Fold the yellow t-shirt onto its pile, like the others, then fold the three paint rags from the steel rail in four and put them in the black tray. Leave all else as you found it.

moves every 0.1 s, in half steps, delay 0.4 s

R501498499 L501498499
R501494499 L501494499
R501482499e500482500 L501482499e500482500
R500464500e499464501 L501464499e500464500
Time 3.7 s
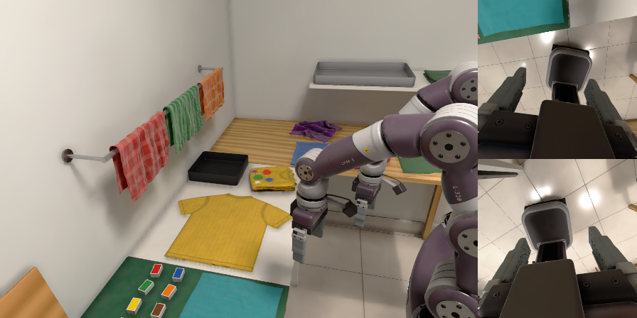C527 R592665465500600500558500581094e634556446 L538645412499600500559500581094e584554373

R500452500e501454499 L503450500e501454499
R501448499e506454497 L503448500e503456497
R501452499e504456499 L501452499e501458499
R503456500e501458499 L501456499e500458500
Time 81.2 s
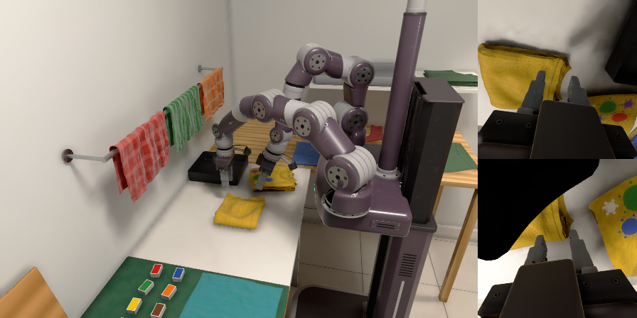C527 R512673527466594505528505596038e559555528 L481674536500600500528500596038e521580494

B498490500
B495476500
B492465500
B491462500
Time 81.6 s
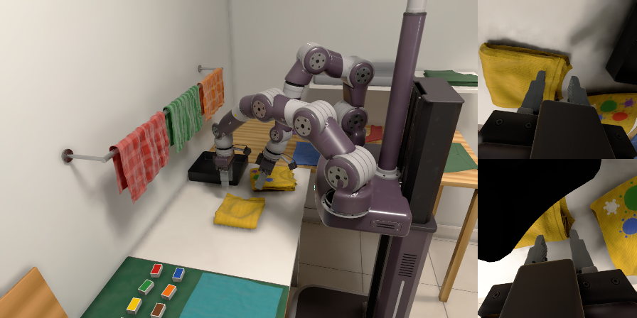C527 R513673528466594505528505596038e559554528 L481674537500600500528500596038e521580494

B493471500
B497486500
hold
hold
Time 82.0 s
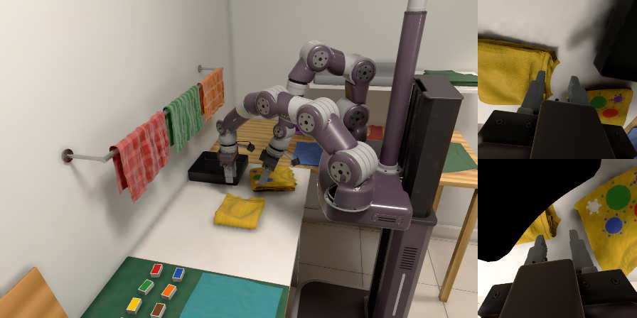C527 R519673540466594505528506596038e565554540 L487674549500600499528500596038e527580505

hold
hold
hold
hold
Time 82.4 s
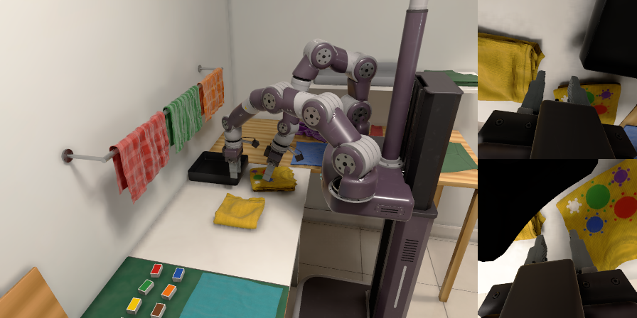C527 R520673541466594505528505596038e566554542 L488674550501600500528500596038e529580508

hold
hold
hold
hold
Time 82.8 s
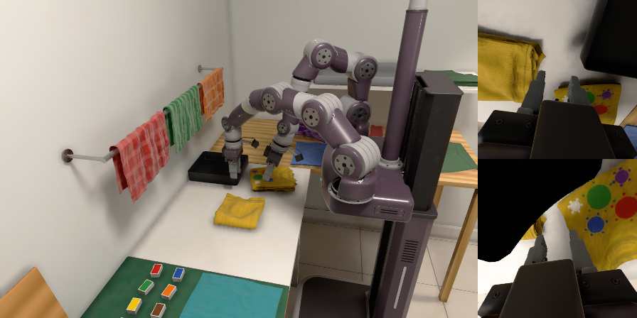C527 R521673542466594505528506596038e567554543 L489674551500600499528500596038e529580508

R502490499e500492500 L502490499e500492500
R502476499e500478500 L502476499e500478500
R501460497e498462501 L502460499e500464500
R501448497e498450501 L501448497e500454500
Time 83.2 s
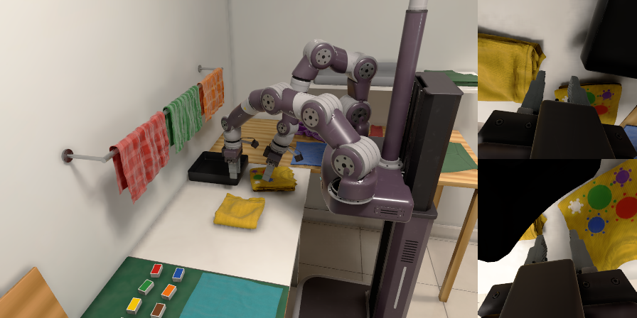C527 R520673542466594505528506596038e566554543 L489674551500600500528500596038e529580508

R502444499e498446501 L501442497e499450498
R502448499e498450501 L502448499e500454500
R502450499e498452501 L502452499e500454500
R501452497e498454501 L502454499e498456501
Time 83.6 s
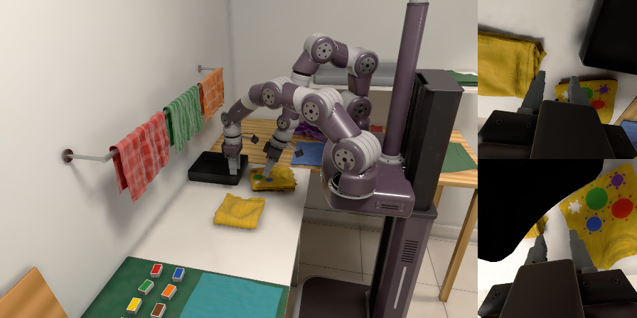C527 R520665542466594505528506596038e567547543 L489666551500600500528500596038e529573508

R501454497e498456501 L501454497e500456500
R502458499e498460501 L501458497e498460501
R502468499e498470501 L502468499e497466503
Re498486501 L502484499e497480503
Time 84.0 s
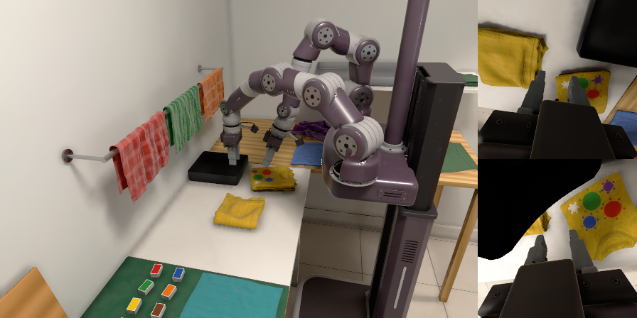C527 R520654542466594505528506596038e567536543 L489655551500600500528500596038e529562508

Le496494502
R502498499
hold
hold
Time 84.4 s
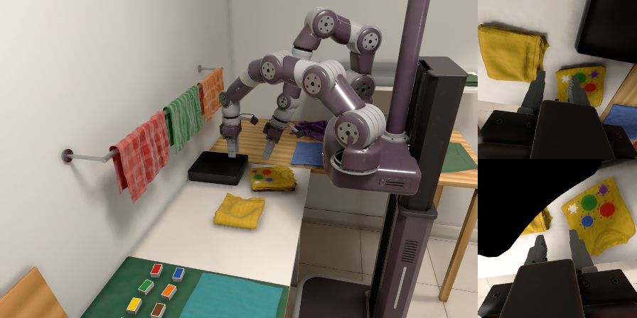C527 R520648542466594505528505596038e566530543 L489649551500600500528500596038e529555509

R496508482502498499500 L498506481502502499500
R489518466502496499503 L491518467502504499503
R484526455504494500500 L486526456504504498500
R482528451504492500500 L484528450504506500500
R484532446503490501500 L484530446504506500500
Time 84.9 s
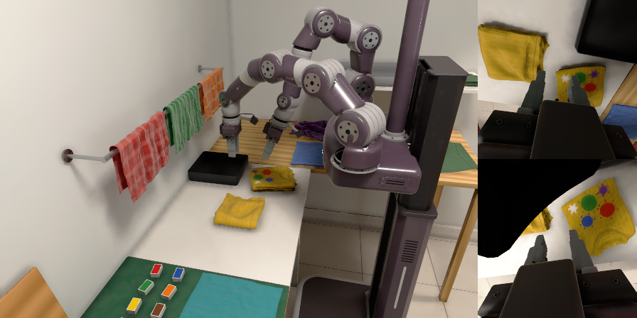C527 R520648542466594505528505596038e565530542 L489649551500600500528500596038e528555508

R482534442503490501500 L483532444504506500500
R481536440504490498500 L484534441504508498500
R478538438504490498500 L483538439504508498500
R477540436504490500500 L481540438504506500500
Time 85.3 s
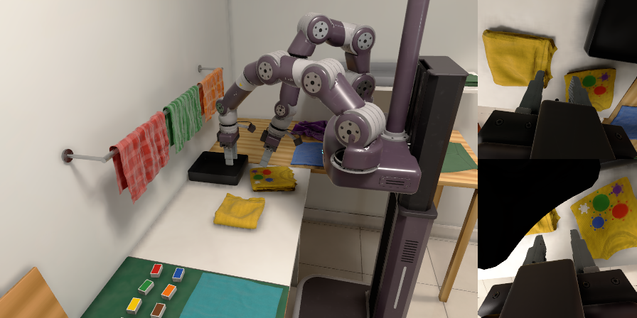C527 R516654532466594506523502597041e558536534 L485656541501600502532497595041e525555503

R479540435504490500503 L481540438504508500503
R480540437503490501500 L481538440504508498500
R479540439503490501500 L482540442504506498500
R480538441504490500500 L480540443504506498500
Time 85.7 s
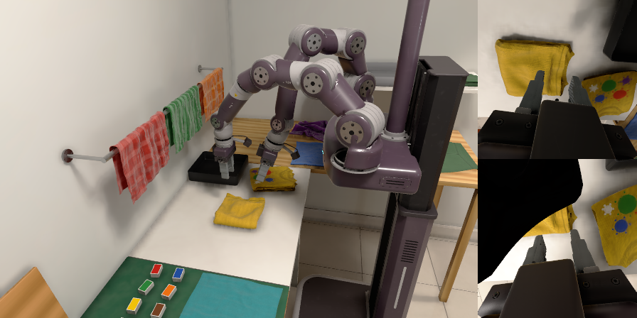C527 R512663520467594507517499599041e550544523 L481664529503600505537494593041e519558496

R480538443504492500500 L481538445502506499500
R482536447503492501500 L486536449502506499500
R484534450503492501503 L485534454503506501503
R484528457503492501500 L486530460503506501500
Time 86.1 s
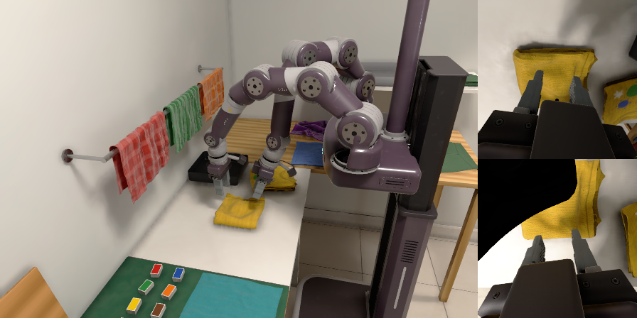C527 R507672506466594508510495599044e545553511 L476673516504600509542490590044e514564489

R487524462 L489526466
R492512477500496500500 L495514480500502500500
hold
R503498501
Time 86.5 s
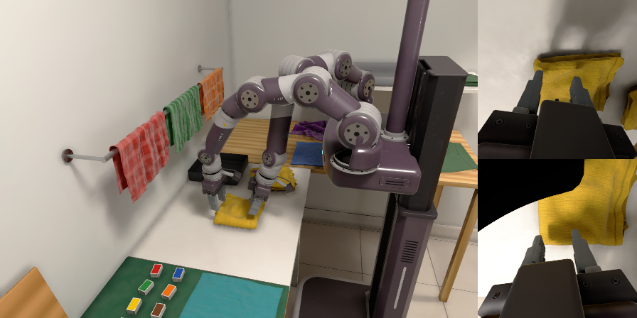C527 R503681495466594509504492600047e542562503 L473681505506599511546488588047e509570482

hold
hold
hold
hold
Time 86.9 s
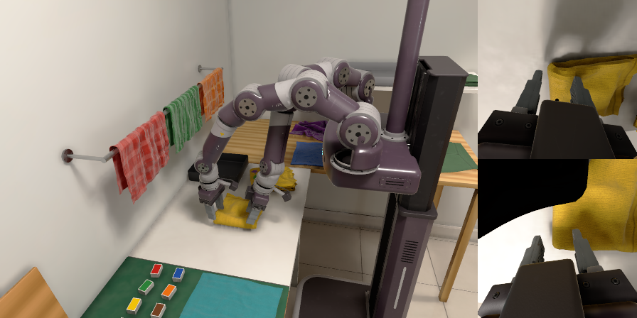C527 R502683491466594509502491600047e542564501 L471684501506599511547487587047e508572481

hold
R502498504 L503498503
hold
hold
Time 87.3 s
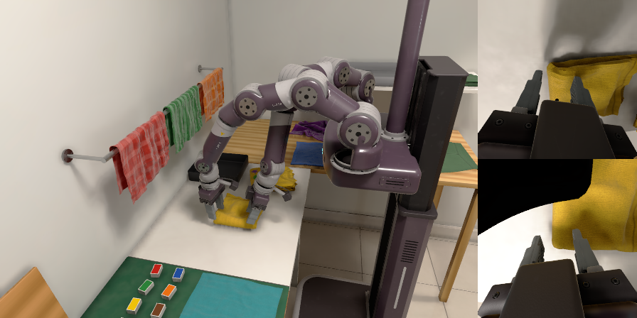C527 R502683491466594509502491600047e542564501 L471684501506599511547488587047e508572481

hold
R502502504 L502502504
R502508504 L503508505
R503516505 L504516505
R503520505503500501500 L503520503
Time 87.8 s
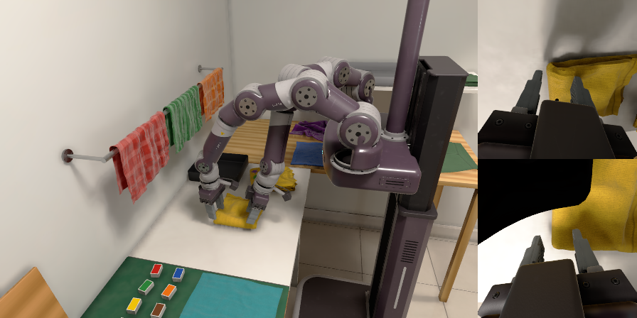C527 R502683491466594509502491600047e542564502 L471684501506599511547488587047e508572481

R502522504 L503524503
R501524502 L503526503
R501526502 L503526503
R501524502 L503522501
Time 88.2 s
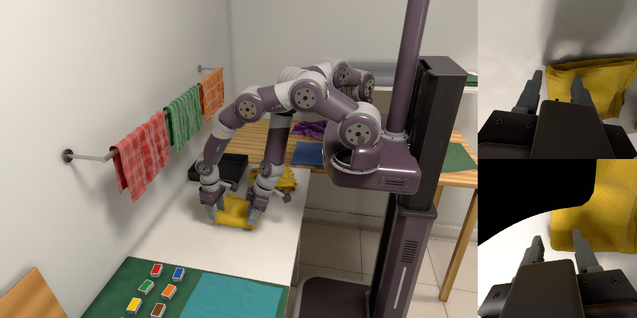C527 R502687492466594510502490600047e541568501 L472688502506599511547488587047e508575482

R503518501500500500500 L503516501
R503514501 L503512501
hold
hold
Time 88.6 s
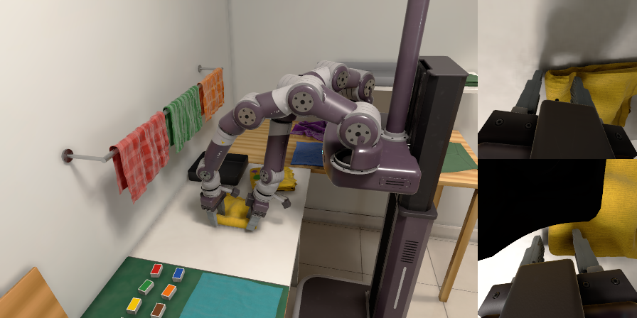C527 R501692492466593510502490599047e541573501 L472693502506599511547488587047e508580482

hold
R501504502500500500493 L501502502500500500493
hold
R503502501
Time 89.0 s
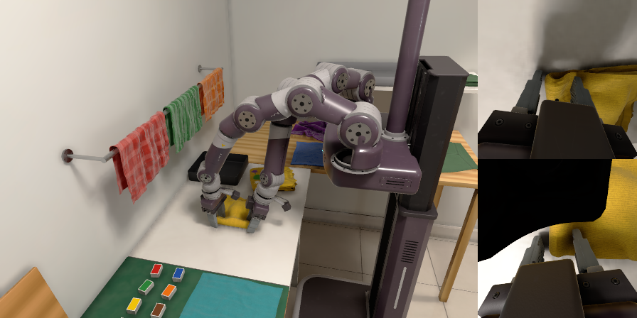C527 R502694492466593511502489599047e541575500 L472695502506599511547487587047e507582482

L502502499
R502502499498500501493 L502502499498500501493
hold
hold
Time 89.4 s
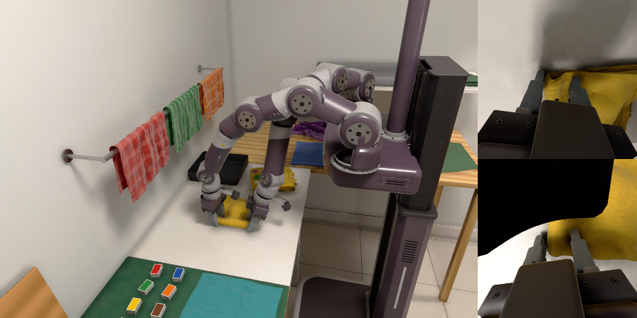C527 R502694493466593511502489599040e541575500 L472695503506599512547487587040e507582482

hold
R500502500497500499492 L502502499498500501493
hold
hold
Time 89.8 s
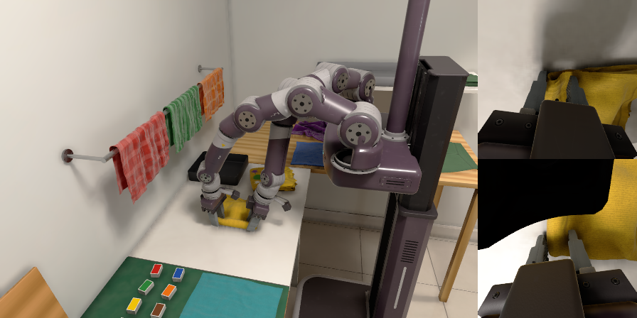C527 R502694493465593511502489599034e541575500 L472695503506599511547487587034e507582482

R502504499500500500500
R502504499500500500493 L501502497500500500493
R502502499
hold
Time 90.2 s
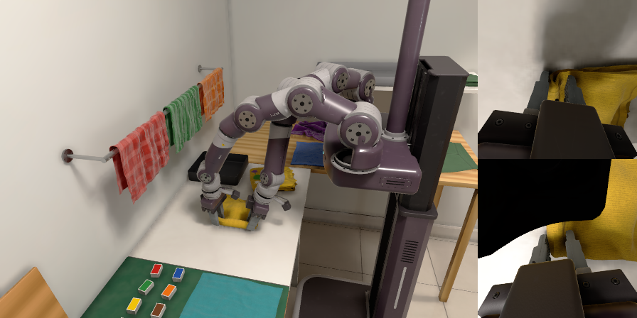C527 R502693493466593511502490599028e541574501 L472695503506599511547488587028e507582482

L502502499
R502504499497500499490 L502502499498500501492
R502502499497500499490 L502502499
R502502499500500500492 L502502499498498501492
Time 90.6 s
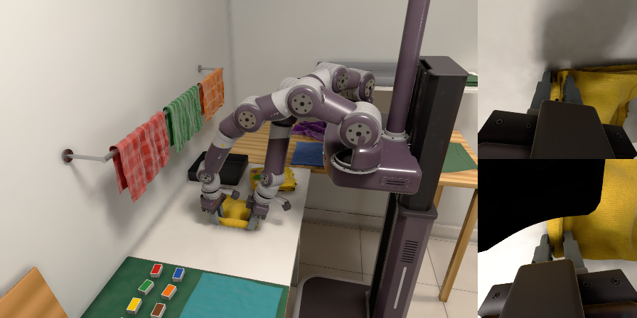C527 R502693493466593511502489599022e541574500 L472694503506599511547487587022e507582482

R502502499500500500493 L502502499498498501492
R502502499500500500495 L502502499500500500494
R502502499497500499494 L502502499500502500494
R502502499497500499495 L500504500499500503495
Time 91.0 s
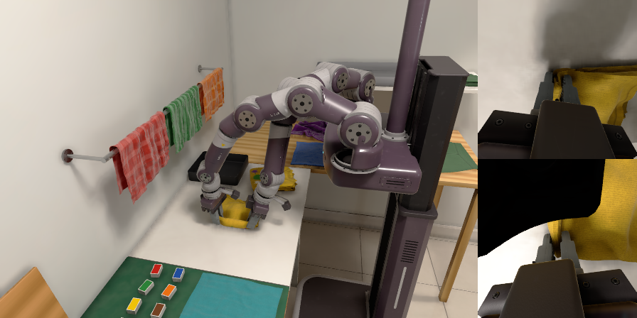C527 R502693493466593511502489599011e541574501 L472694503506599511547487587012e507582482

R502504499500500500495 L500504500499500503495
R502504499500500500495
L500502500500500500500
hold
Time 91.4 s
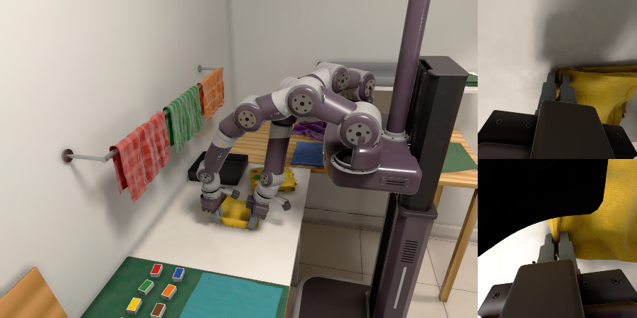C527 R502693493466593511503490599010e541574501 L472694503506599511547488587009e507581482

hold
hold
hold
hold
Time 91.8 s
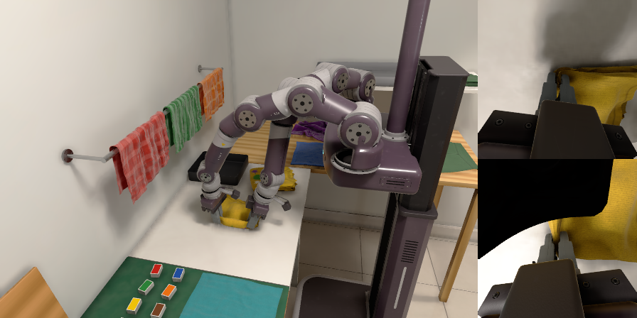C527 R502693493466593511503489599010e541574500 L472694503506599511547487587009e507581482

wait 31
R501492502497500499500 L502492504
R503482505496500500500 L503482507
R504474509494500501500 L502474510498500501500
R505468511494500501500 L503468512
R506464513496500500500 L505464515498500501500
R507462515496500500500 L505462515
R508460516493500499500 L507460515
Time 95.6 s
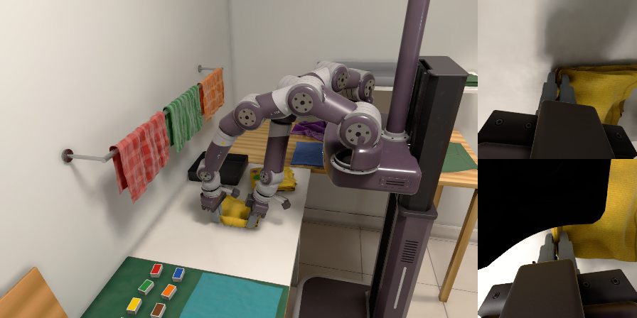C527 R502691493466594509503491600009e541571502 L472692503506599511547488587008e508578483

R508460518493500499500 L508458516498500501500
R509458520494500501500 L507456519
R510456522492500502500 L507454521498500501500
R511454524491500500500 L508454523
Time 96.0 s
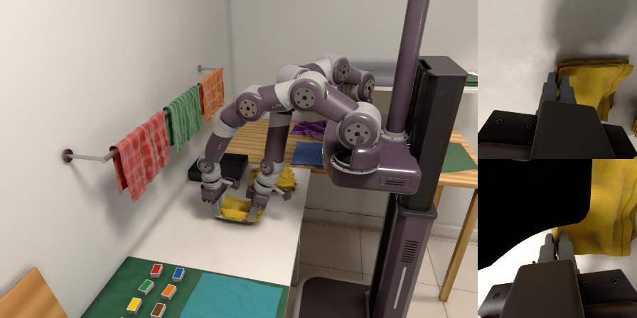C527 R502683496466594505503496600009e542563507 L473684506505599510547489588008e510572484

R511454528491500500500 L511452524498500501500
R512454530493498499500 L512452525498498501500
R512452532494496501500 L511452528498496501500
R514448535497492499500 L513448529498494501500
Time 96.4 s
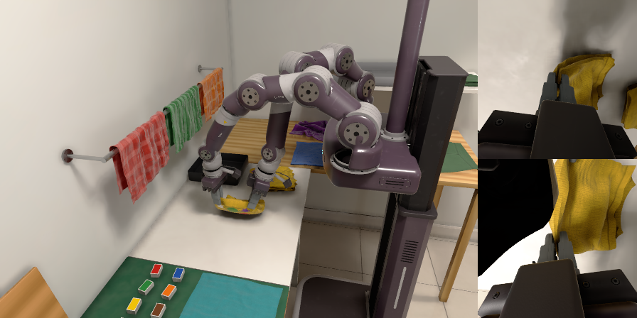C527 R504674500465594499502502600009e545554514 L474675510505600509547490588008e513564487

R517446541500490500500 L514444531498490501500
R519446546501488502500 L516444535498488501500
R521446550501488502500 L517446536498488501500
R522446554502488499500 L519446537498488501500
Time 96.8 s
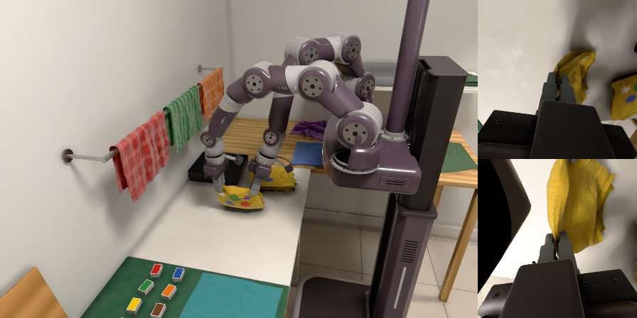C527 R506664506465593493500507600009e551545523 L476665516504600507545492589008e517556489

R523452555502486499500 L521450537497486499500
R525458555503486501500 L521456537498486501500
R530466552503486501500 L522464534498484501500
R534472550503478501500 L525470530497478499500
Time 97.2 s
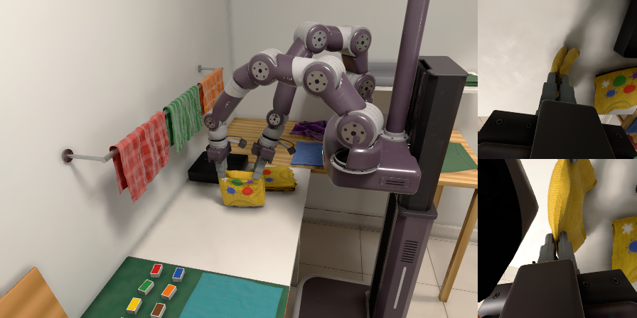C527 R509652516465593490491507599009e560535533 L479653523502600506537493592008e522548492

R536478550502470499500e550492537 L530476526499470498500
R536480550502466499500e523478531 L534480522499466498500e521488508
R535482548503464501500e510472526 L537482518498466496500e524490504
R535482548503464501500e508474527 L540482515498466496500e512498503
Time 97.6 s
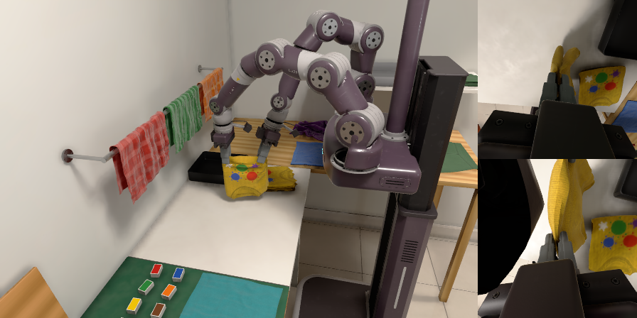C527 R515644528465593488480506598009e574532543 L484644531501600505526495596008e527544496

R538484549503466501500 L544482510499466498500e526480504
R540486550503466501500 L550484508499466498500
R540486548503464501500 L552486507498466496500
R535488548504464500500 L553488506497466497500
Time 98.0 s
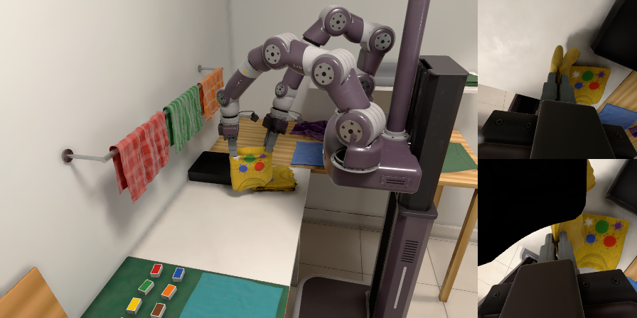C527 R522639539468593480456504590009e579527549 L491640536502600504502496600007e532541497

R533492549504466500500 L553490504497464497500
R533492544503466501500 L553492506498466496500
R533494542503466501500 L553494506498466496500
R532496540504466498500 L554496508499466498500
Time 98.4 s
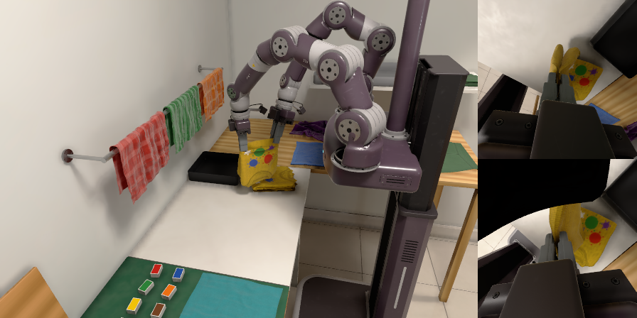C527 R530636550473593474435502576009e582524555 L501637538503600503476497597007e538536497

R531498539502468499500 L553498511499468498500
R529498535502468499500 L553500511499468498500
R528500533502468499500 L553498511500468500500
R528500531502470499500 L553498511500470500500
